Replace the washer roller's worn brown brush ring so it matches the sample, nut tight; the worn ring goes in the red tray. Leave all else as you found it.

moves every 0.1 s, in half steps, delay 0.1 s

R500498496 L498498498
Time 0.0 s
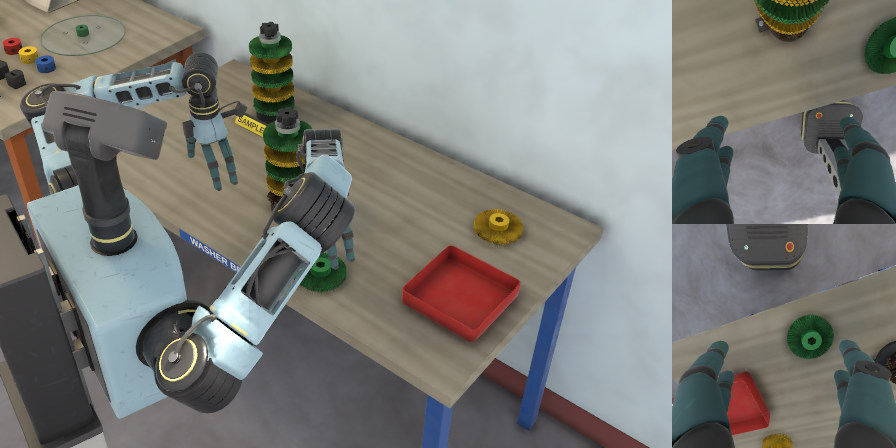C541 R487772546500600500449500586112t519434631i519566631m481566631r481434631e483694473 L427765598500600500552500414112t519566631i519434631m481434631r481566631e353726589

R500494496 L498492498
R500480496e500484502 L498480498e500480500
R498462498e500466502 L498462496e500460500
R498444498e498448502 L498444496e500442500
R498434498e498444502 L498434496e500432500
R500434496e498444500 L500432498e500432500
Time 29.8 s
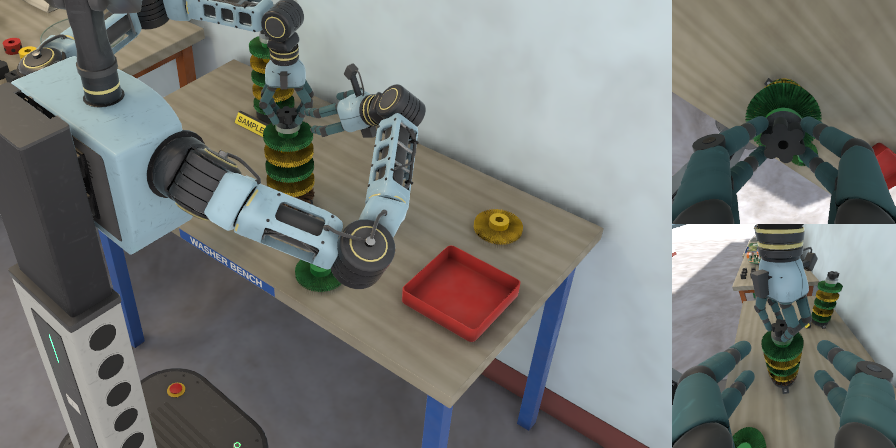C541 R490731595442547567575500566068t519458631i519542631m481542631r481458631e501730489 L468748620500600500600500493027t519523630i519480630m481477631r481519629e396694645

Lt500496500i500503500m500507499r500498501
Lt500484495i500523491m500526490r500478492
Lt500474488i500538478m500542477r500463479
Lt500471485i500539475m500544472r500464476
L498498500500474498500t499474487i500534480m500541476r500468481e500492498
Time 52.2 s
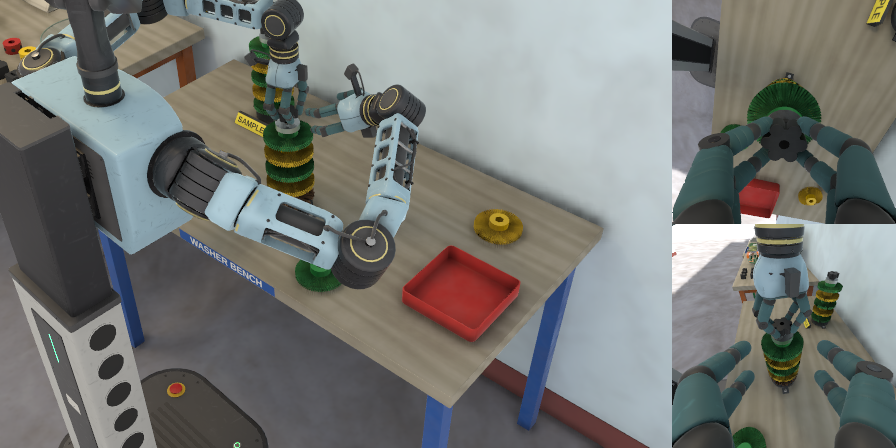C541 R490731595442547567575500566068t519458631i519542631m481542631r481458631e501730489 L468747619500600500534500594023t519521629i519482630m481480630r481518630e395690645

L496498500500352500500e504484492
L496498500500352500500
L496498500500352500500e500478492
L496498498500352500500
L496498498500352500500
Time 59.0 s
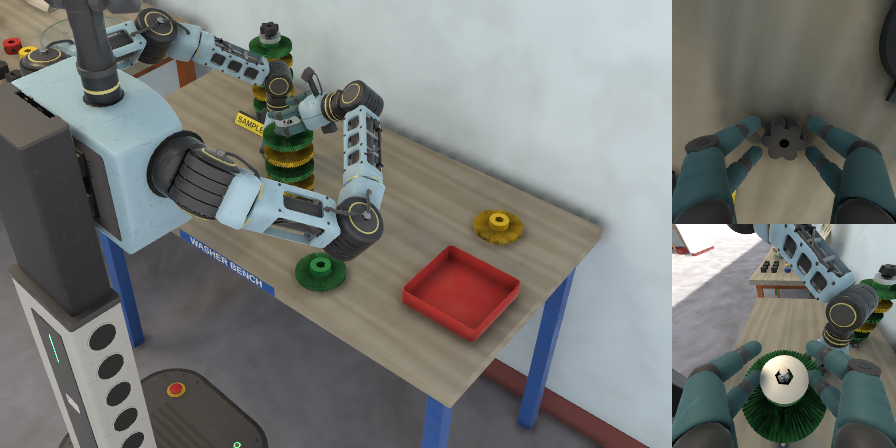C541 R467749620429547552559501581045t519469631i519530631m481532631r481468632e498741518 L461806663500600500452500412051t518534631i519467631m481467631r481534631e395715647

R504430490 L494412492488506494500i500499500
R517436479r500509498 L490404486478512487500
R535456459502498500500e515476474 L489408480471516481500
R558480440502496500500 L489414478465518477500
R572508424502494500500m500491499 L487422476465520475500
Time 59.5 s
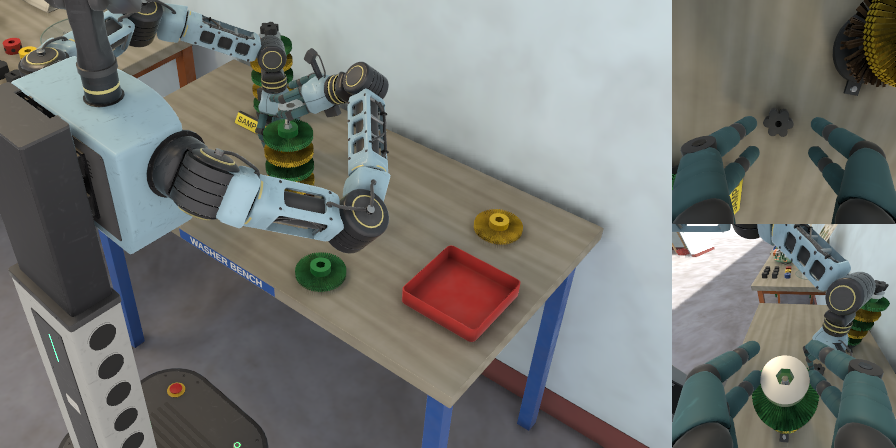C541 R471736616429547552559500581048t519467631i519532631m481533631r481468631e501736515 L460788660508599488446494416055t518536631i519464631m481464631r481536631e384706654

R579530416500494500500r500508498 L487426476463520475500
R570560424500494500500 L485426476465520473500
R554588442500494500500 L485426476465520471500e450500514
R535614461500494500500 L485426476465518469500
R519628477498492500500 L485426476467518467500
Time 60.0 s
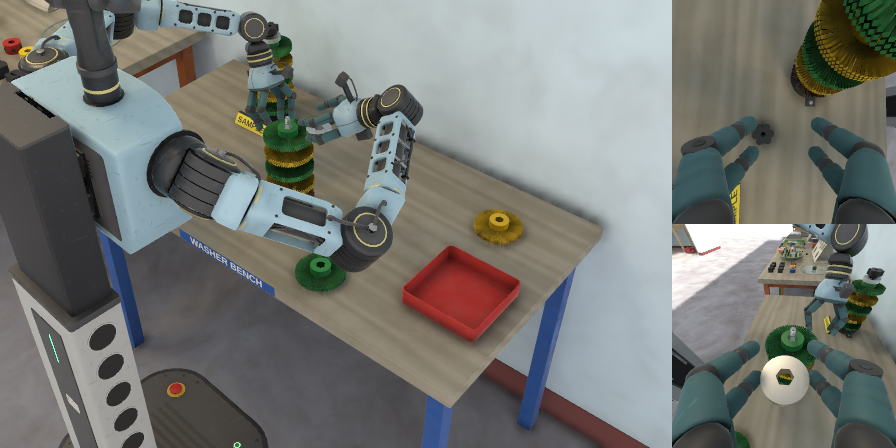C541 R486747602427546550556500583049t519467631i519532631m481533631r481468631e500739503 L458772654523590462433486427055t518536631i519464631m481464631r481536631e371705658

R510634486e482532503 L483424477467516467500
R506636490498494498500m500491498r500508499e480530511 L481424477467516465500
R504636490500496498500e479532517 L481424477469516465500
R506636490500496498500r500507499e477534525 L481426475469516463500
R504634492500496498500e477534531 L485432468471514463500
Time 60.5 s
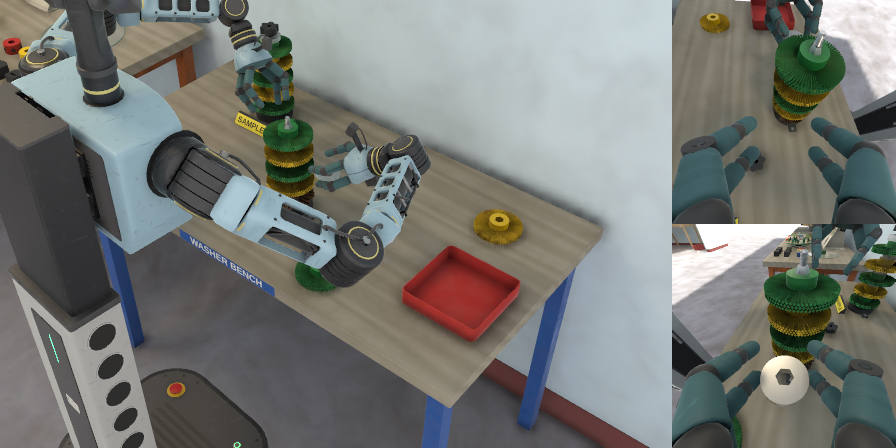C541 R488772599425547546552500585049t519467631i519532631m481533631r481468631e497744504 L455757650536573442423489438055t518536631i519464631m481464631r481536631e362707659

R502630494m500491499 L491440460471512463500
R500616496 L506458442475510467500
R498594496 L524482423481506475500e502540498
R498570496 L543506407489504484500
R500548498r500508499 L553522404
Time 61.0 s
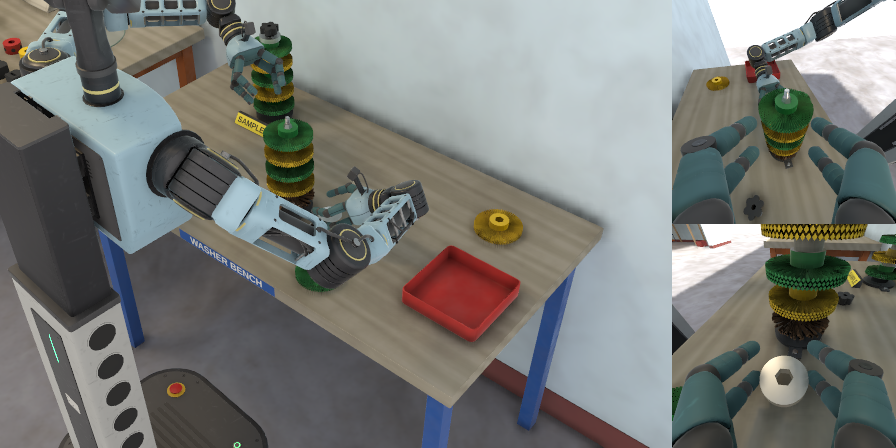C541 R489799598424546545550500586049t519467631i519532631m481532631r481467631e492751511 L455746640546551427416499446055t518536631i519464631m481464631r481536631e356711659

R500528498t500490500i500510500m500502500r500497500 L551530410
R500512500498500500500m500504500r500496500 L544530421
Rt500492500m500506500r500494500 L534526439
Rm500507500r500494500 L525520455
Rm500507500r500494500 L515514470t500495500i500510500m500505500r500490500
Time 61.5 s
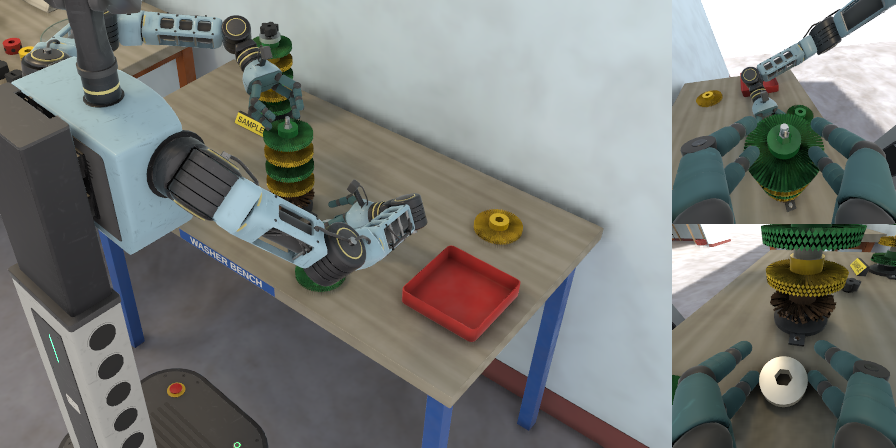C541 R489805598424547544551500586066t519459631i519540631m481535631r481464631e490753514 L466751622547547426415500447055t518536631i519464631m481464631r481536631e364717658

hold
L500502494500500498500t500495500i500505500m500505500r500495500
Lt500495500i500504500m500505500r500495499
Lt500495500m500505500
Lm500505500r500497500
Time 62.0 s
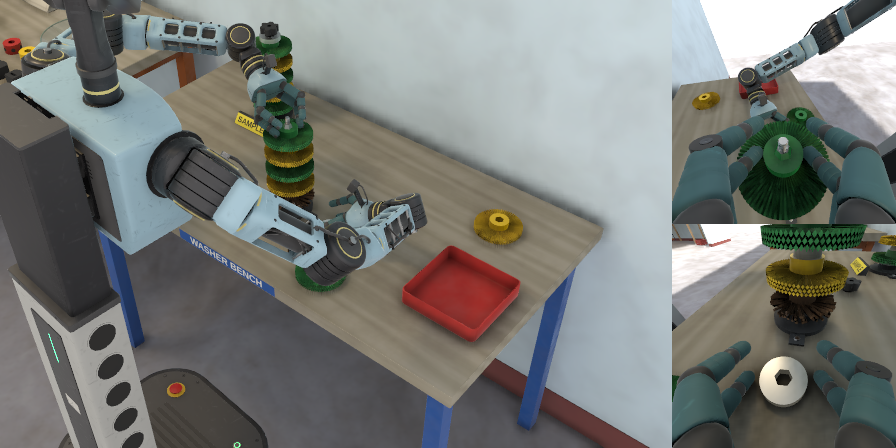C541 R489805598424547544551501586068t519458631i519542631m481542631r481458631e490753514 L468753619547547426416501446042t518530631i519472631m481469631r481529631e366718658

Lt500497500i500506499m500506499r500493499
Lt500491497i500517495m500517495r500482495
L500498498t500484495i500526490m500527491r500472490
R502490496 L500490498t500502501i500496501m500502500r500499500e506490500
R510478492 L498476500
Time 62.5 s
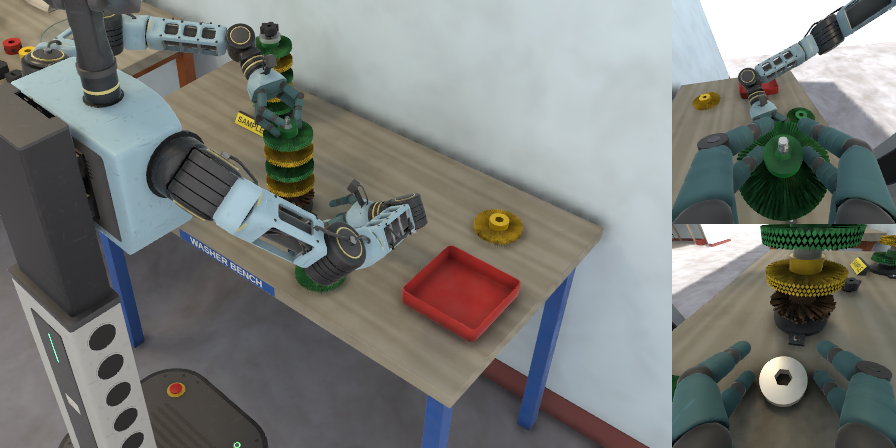C541 R489805598424547544551501586068t519458631i519542631m481542631r481458631e490753514 L468753619547547426416501446009t518516628i519490626m481473631r481526631e366718658

R520454485 L498448500m500502500
R529430481t500505500i500495500m500495500r500505500 L496426500t500505501i500490502m500501500r500499500
R524402485500502500500 L496410500m500502500r500499500
R518380495502506500500t500505500i500495500m500495500r500505500 L490408504500502500500e496462504
R506366506502508500500t500508499i500488499m500488499r500512499 L474428515500504500500e486466506
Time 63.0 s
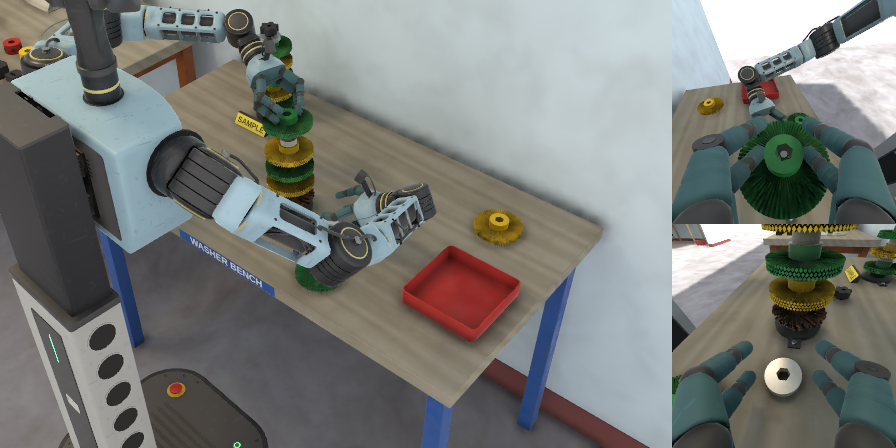C541 R493795596424547545551501586062t519461631i519539631m481539631r481461631e493749510 L468742619548547426416501446036t518527631i519474631m481472631r481528631e365713659

R496362516502508500500t500501500i500499500m500498500r500502500e527464473 L455454531500506500500
R487362522500508502500 L430484550500510500500
R481364527500508502500i500504500 L412504565498514500500r500498499
R471384533502508502500t500499500i500502500 L402532569498518502500
R459410541502506500500 L406556567498518502500m500503500
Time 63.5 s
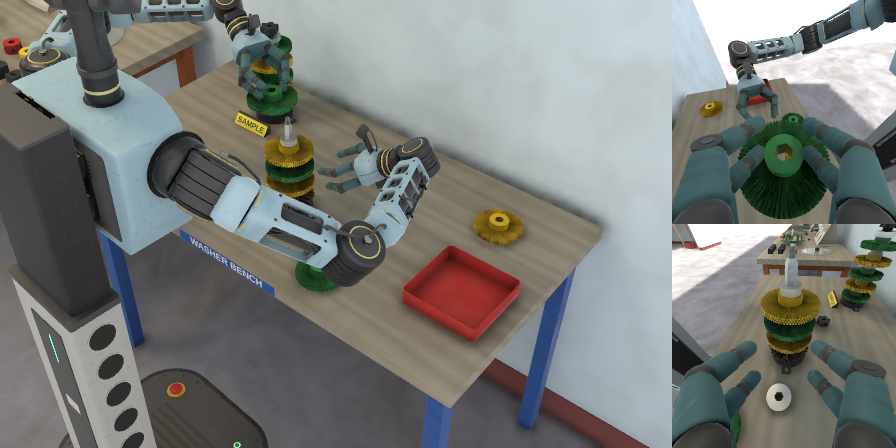C541 R493767599427548549556500583055t519464631i519535631m481535631r481465631e498742503 L458733626544547424413501451038t518527631i519473631m481472631r481528631e357709659

R438452552r500499500 L422586556500518502500
R422488562 L439608544500518500500
R414516565502502502500 L453622535500518500500m500503499r500497500
R416526561 L459628529500518500500e518540495
R424530552 L463628523502516502500
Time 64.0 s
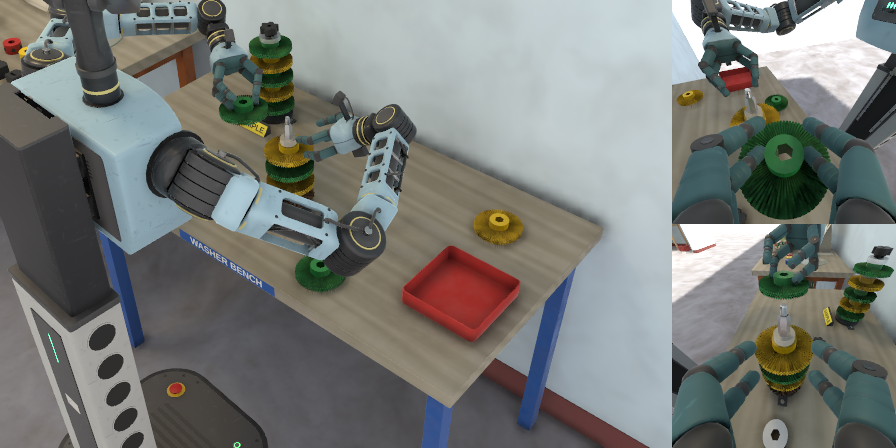C541 R481757610428547551558500581056t519464631i519536631m481535631r481464631e498742509 L442751638534546418408500462038t518527631i519473631m481472632r481528631e351716659

R437528542 L465628521502516502500
R453522531 L467630521502514500500
R465516523t500506500i500494500m500495500r500505500 L469630519502514500500r500496499
Rt500510500i500490500 L476628513502510500500
R490504504498502500500t500505500i500495500m500495500r500505500 L484620508502508500500e555550478
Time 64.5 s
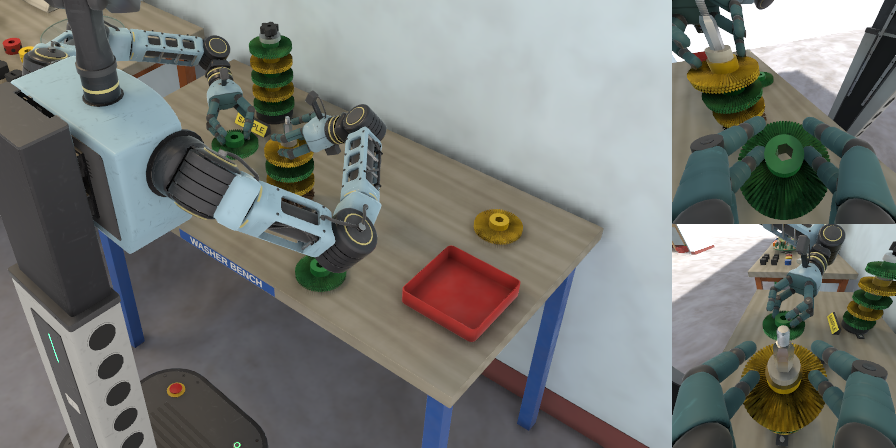C541 R468762619429547552559500581054t519465631i519535631m481535631r481465631e495746515 L435778643524546415404500473038t518527631i519473631m481472631r481528631e357726657

Rt500505500i500495500m500495500r500505500 L492602502
Rt500503500i500496500m500495500r500505500 L496580500
R500498498m500495500r500505500 L498556498
Rt500506499i500489498m500490498r500510498 L498538498t500506500i500494500m500497499r500502500
Rt500514496i500478493m500477493r500523493 L500520498t500509500i500491500m500493499r500507500
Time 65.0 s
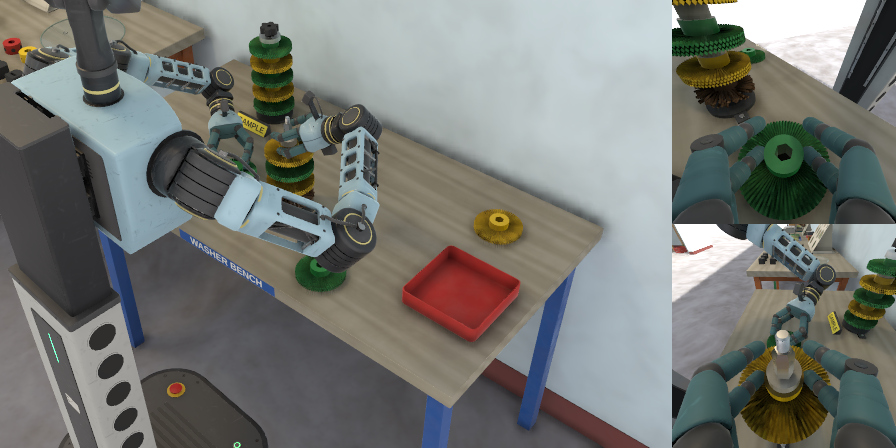C541 R467763620429547552560501580037t519474631i519527631m481529631r481471631e495747516 L432799644521546414403500476038t518527631i519473631m481472631r481528631e367735652

Rt500518494i500473489m500470489r500530489 L500508498502500500500m500492499r500508500
Rt500495501i500507501m500499500r500502500 Lm500494500
Ri500516505
Rt500487504i500521506m500499500r500503500 Lm500499501
Ri500510502m500497500
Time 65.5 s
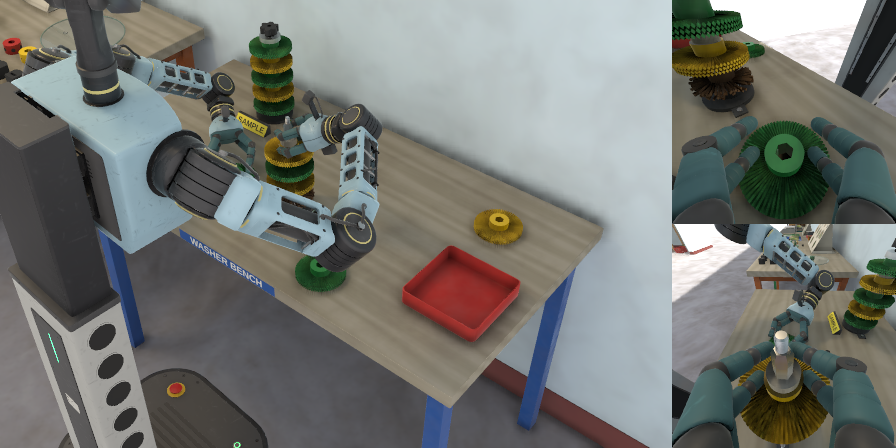C541 R467763620429547552560501580022t519479630i519517629m481528631r481472631e495747516 L432802644521547414403500476055t518536631i519465631m481464630r481535631e368737651

Ri500503501r500505500
Rm500496500
R498494498i500499500m500495500 L498494500
R498484498r500506499e506490502 L496486504
R498464498e512482504 L496470514
R498438498m500494499 L493450526
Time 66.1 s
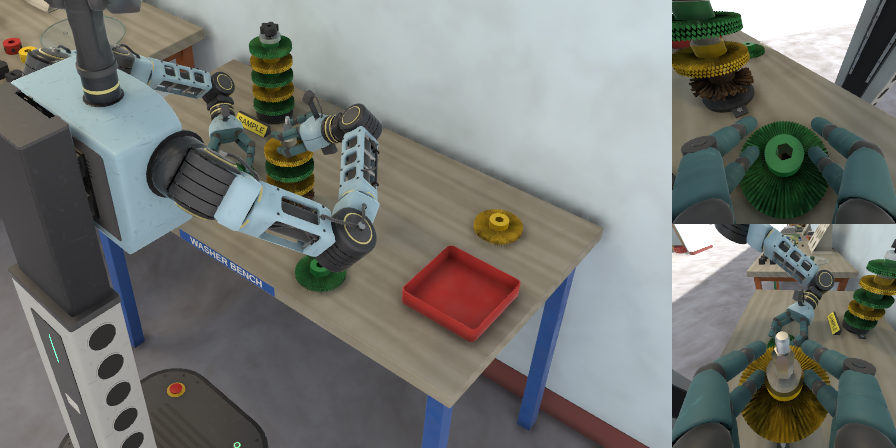C541 R467762620429547552560501580036t519474631i519526631m481528632r481472632e495746516 L432801645521547414403500476055t518536631i519464631m481464631r481536631e368737652

R498412498r500507499 L499430530500496500500
R498388498m500493498r500507498 L509412524500490500500
R500382498t500498500i500502500m500495498r500505498 L530402511500482500500
R504388500 L548398493500476500500
R520412505502502500500 L565398480500470500500
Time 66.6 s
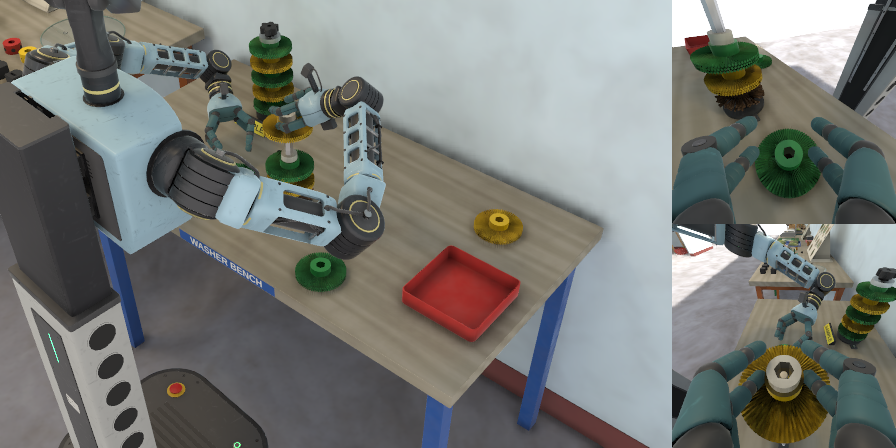C541 R467744620429547552560501580036t519474631i519526631m481528632r481472631e499740518 L434787650525547416404500472055t518536631i519464631m481464631r481536631e363730655

R542444509502506500500 L573398470498466500500
R567474518502512500500r500506499 L577412458498468500500
R593496527502516500500 L578432444498472498500
R605518531500520500500 L576464428500480498500
R603540529500522500500 L573494412500486498500e524506497
